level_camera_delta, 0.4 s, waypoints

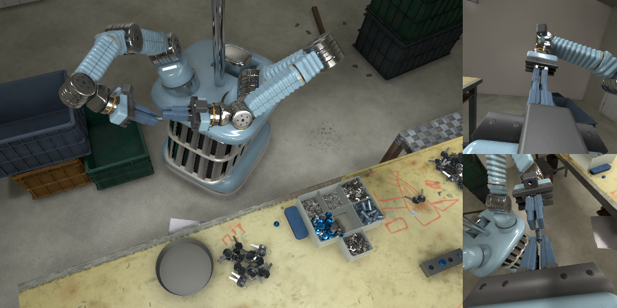R -219 902 680, 73 68 12, 16 0 -99, 10. L -176 884 687, -96 -23 -15, -16 0 99, 5. Camera 1028, 1 85 53, 100 -1 0

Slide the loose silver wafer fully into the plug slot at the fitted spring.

R501499500500501500495 L500500500500500500501
